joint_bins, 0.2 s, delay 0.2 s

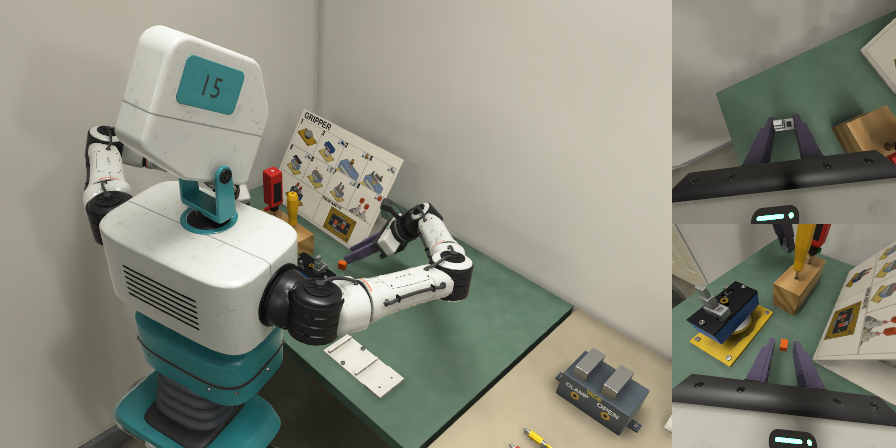R joints 80 30 -95 64 -47 61 -80, 553 -48 63, -9 71 -69, 99 12 0, 34. L joints 92 55 -109 114 -123 89 121, 477 351 54, 28 42 -86, 83 -56 0, 34. Torso joints 397. Base. Camera -569 -616 1068, 71 39 -59, 51 -86 4

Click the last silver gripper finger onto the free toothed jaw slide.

128 128 128 128 128 128 128 67 130 134 127 140 121 119 107 0 128 128 128 128
